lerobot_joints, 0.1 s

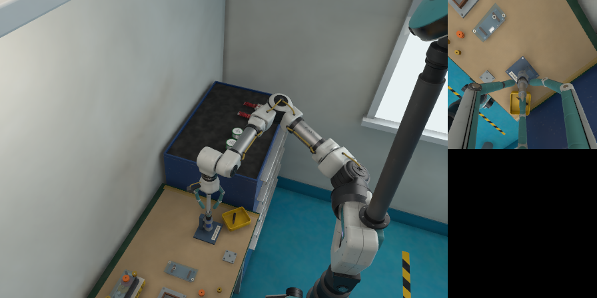R joints 113 42 -106 115 101 -81 150, 550 -139 162, 0 0 -100, 19 -98 0, 39, tips 0 -26 199, 23 13 200, -22 13 200. Torso joints 305. Camera 357 721 1340, 12 -72 -69, -98 -20 4
{"j1.pos": 112.8, "j2.pos": 41.7, "j3.pos": -106.0, "j4.pos": 115.1, "j5.pos": 100.8, "j6.pos": -81.2, "j7.pos": 149.8, "grip.pos": 22, "thumb_x.pos": 0.0, "thumb_y.pos": -25.8, "thumb_z.pos": 199.3, "index_x.pos": 22.7, "index_y.pos": 12.5, "index_z.pos": 199.6, "middle_x.pos": -22.1, "middle_y.pos": 13.3, "middle_z.pos": 199.6, "t1.pos": 305.3}

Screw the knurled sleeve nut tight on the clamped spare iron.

{"j1.pos": 116.4, "j2.pos": 42.0, "j3.pos": -103.5, "j4.pos": 114.7, "j5.pos": 104.7, "j6.pos": -84.5, "j7.pos": 148.7, "grip.pos": 33, "thumb_x.pos": 0.0, "thumb_y.pos": -36.8, "thumb_z.pos": 199.3, "index_x.pos": 31.7, "index_y.pos": 18.5, "index_z.pos": 199.6, "middle_x.pos": -31.1, "middle_y.pos": 18.3, "middle_z.pos": 199.6, "t1.pos": 304.4}
